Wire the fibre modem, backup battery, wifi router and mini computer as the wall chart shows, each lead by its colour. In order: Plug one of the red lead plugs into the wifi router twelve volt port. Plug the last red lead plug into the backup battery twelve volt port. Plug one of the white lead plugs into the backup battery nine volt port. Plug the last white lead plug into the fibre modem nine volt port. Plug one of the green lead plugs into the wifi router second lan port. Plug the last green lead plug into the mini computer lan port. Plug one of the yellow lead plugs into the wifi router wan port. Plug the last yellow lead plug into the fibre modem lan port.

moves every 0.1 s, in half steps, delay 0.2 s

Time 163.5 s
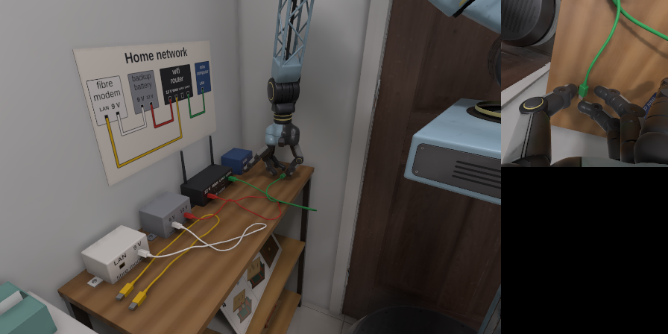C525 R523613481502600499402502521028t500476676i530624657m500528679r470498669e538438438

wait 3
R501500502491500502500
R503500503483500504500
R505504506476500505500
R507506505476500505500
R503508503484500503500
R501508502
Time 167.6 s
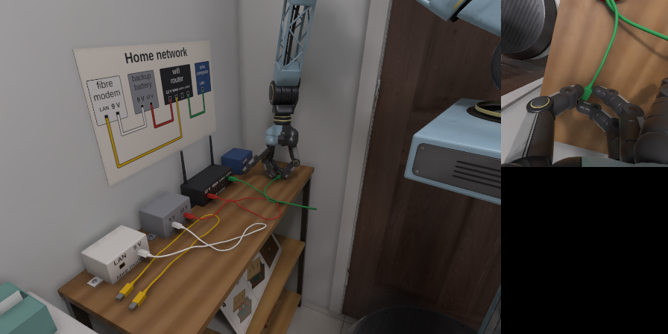C525 R522616482498599483402501520013t500487675i530624657m500524678r470496668e542443451

Rt500494500m500495499
Rt500496501m500495499r500508505
hold
hold
hold
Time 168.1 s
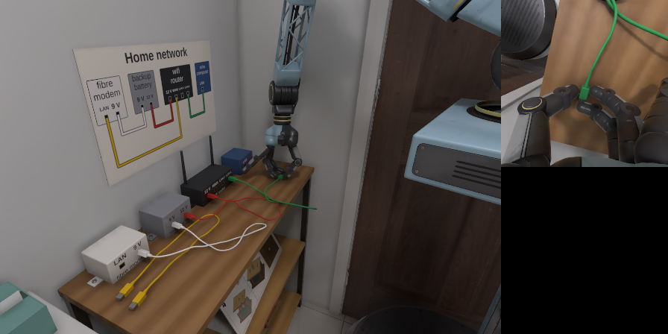C525 R522616482498599483402501520016t500478673i530624657m500518677r470497668e542443451

hold
Rt500506502m500496501
Rt500506501m500491496
Rt500507501m500491496
Rt500509500
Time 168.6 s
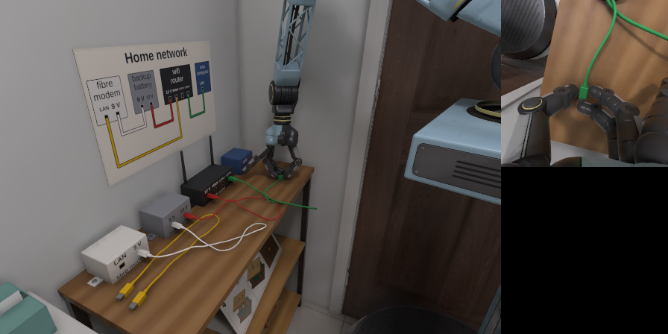C525 R522616482498599483402501520015t500478675i530624657m500516678r470497668e542443450

Rm500493497r500506504
Rt500510499r500505503
Rt500512497m500491496r500503502
hold
hold
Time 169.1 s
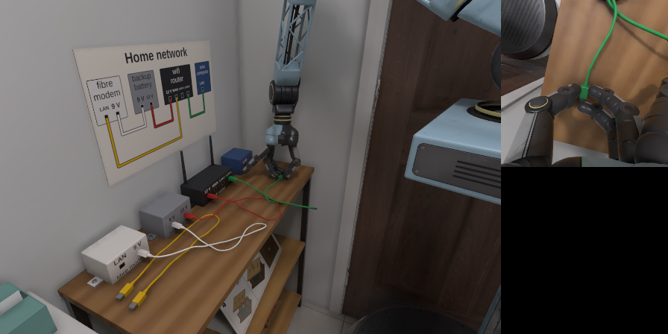C525 R522616482498599483402502520011t500482677i530624657m500516677r470498669e542443450

hold
R500502500t500505498m500493497
R500496500
R500490500r500501501
R502482499500500500500
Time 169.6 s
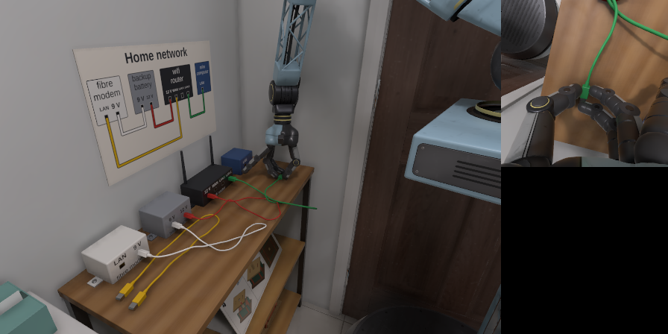C525 R522616482498599483402502520011t500484677i530624657m500518678r470499669e542443450

R502476499507500499500
R500470497514500498500
R499468496520500496500
R500470497519500494500
R499482498513500497500
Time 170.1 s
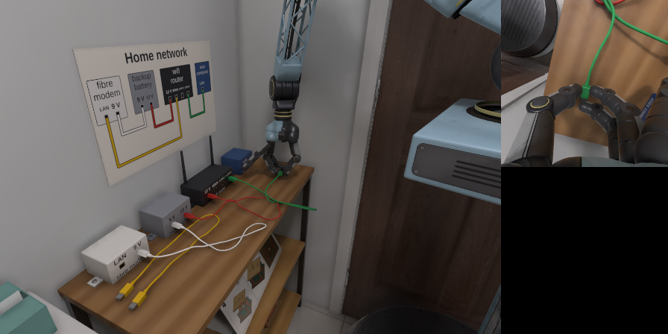C525 R522612482498599487402501520011t500484677i530624657m500518678r470500670e543438446

hold
hold
hold
hold
Rr500505503
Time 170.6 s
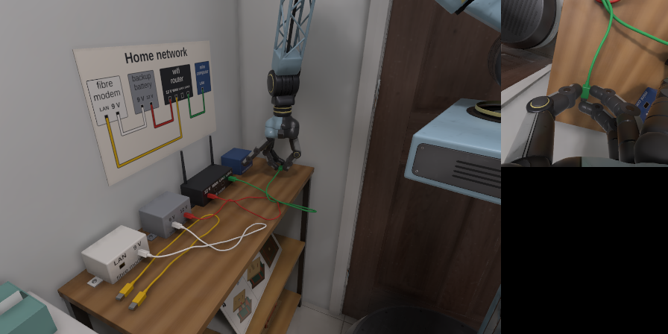C525 R522608482500600496402501521011t500484677i530625657m500519678r470500670e541434438

hold
hold
Rr500505502
Rr500505502
Rr500505502
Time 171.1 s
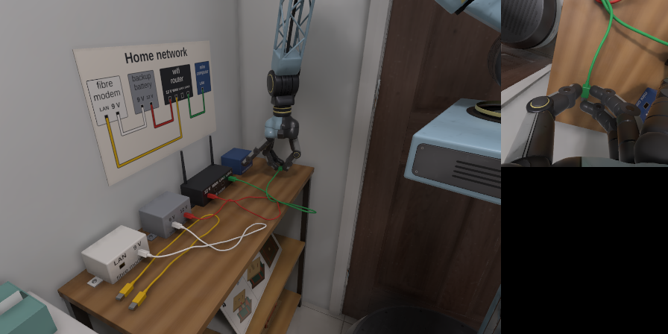C525 R522608482501600496402501521011t500484677i530625657m500519678r470503672e540434437

Rr500505502
Rr500505502
Rr500505502
Rr500505502
Rr500505502
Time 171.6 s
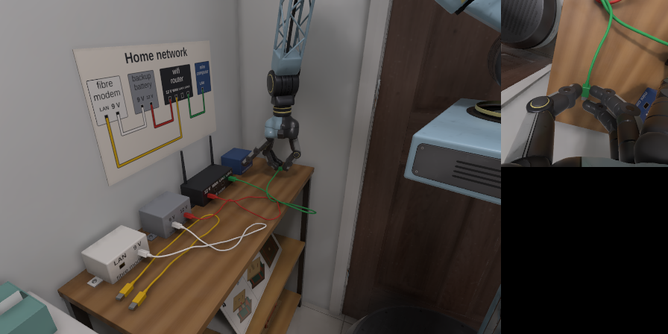C525 R522608482501600496402501521011t500484677i530625657m500518678r470508674e540434437

Rr500505502
hold
R502498499500492500500r500509503
R506496498503480500500r500509503
R504496499507464499500r500509503
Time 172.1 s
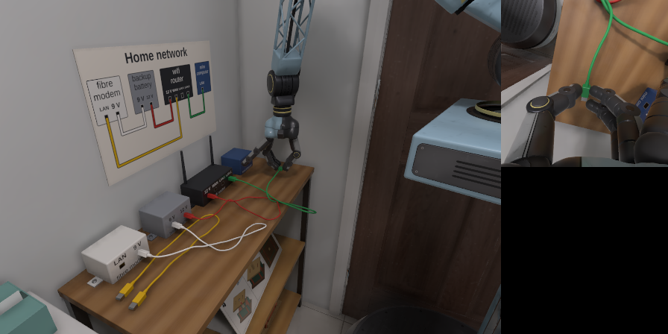C525 R522608482501600496402501521011t500484677i530625657m500518677r470514676e540434437

R498496501510446499500r500510502
R488496505511436501500r500510502
R482496510513432502500r500510502
R476498512512432505500
R472500516511432506500
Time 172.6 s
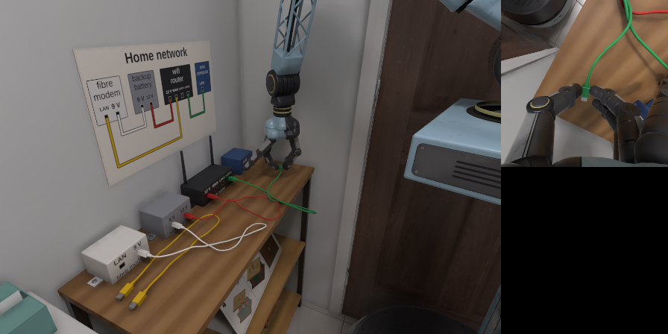C525 R522607482501600502401501486011t500484677i530625657m500518677r470528680e543432438

R470500518511432506500
R469500519509432508500
R470502518508434509500
R472504519506434510500
R469508522506440510500
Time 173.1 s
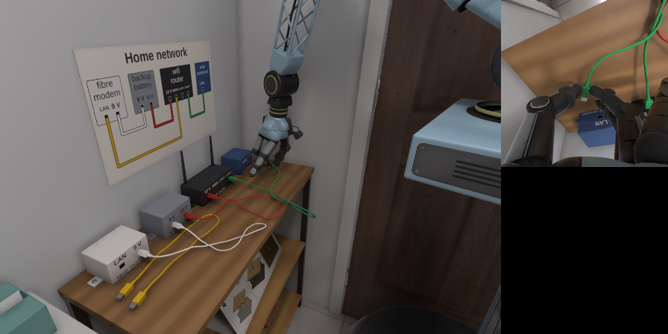C525 R515607486493599510426501433011t500484677i530625657m500518677r470534682e548432444

R463514524504450510500
R461518523501468507500
R467516520501484504500
R477510510
R488504505
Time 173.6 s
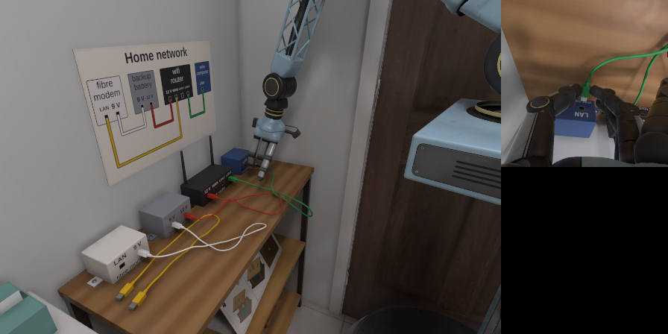C525 R506609492481598508464501407011t500484677i530625657m500518677r470534682e557436459

hold
hold
hold
hold
hold
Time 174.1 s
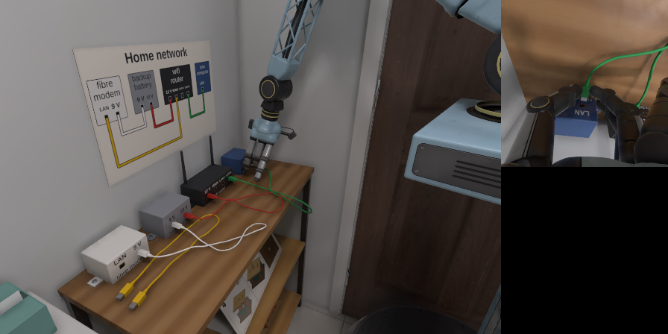C525 R503611493480598508466501406011t500484677i530625657m500518677r470534682e557438461

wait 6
Rt500508497m500496501r500504499
Rt500514494m500491497r500508500
Rt500517492r500510501
Rt500517491r500510501
Rt500516491r500510500
Rt500515492r500510500
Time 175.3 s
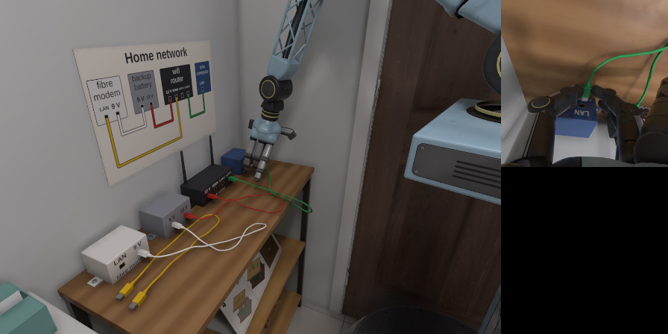C525 R503611493480598508466501406010t500489675i530625657m500522679r470541682e557438461

Rt500513494r500510500
Rt500510496r500510500
Rt500507499r500510499
Rt500504500r500510499
Rt500502501r500510499
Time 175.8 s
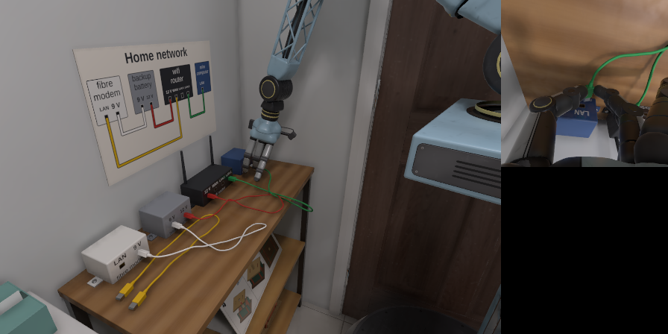C525 R503611493480598508466501406009t500494673i530625657m500526680r470555682e557438461

hold
hold
hold
hold
hold
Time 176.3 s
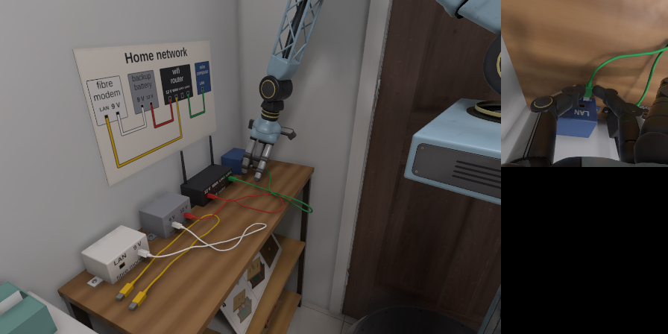C525 R503611493480598508466501406010t500490676i530625657m500523679r470567681e557438461

hold
hold
hold
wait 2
R498500504494498502500
R497500508490498504500e533512538
